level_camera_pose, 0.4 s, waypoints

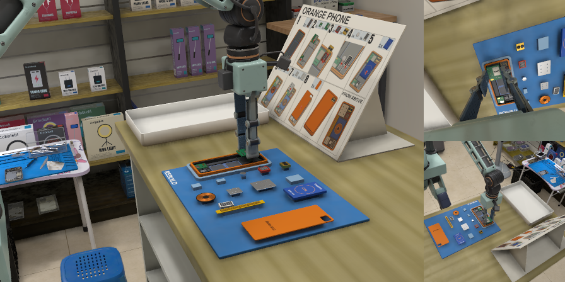R 47 424 1055, 1 100 0, 34 0 -94, 33. Camera 467, -2 36 93, 100 7 0
R512606514501600500534500406033

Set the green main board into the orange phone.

R512607514500600500533500406030
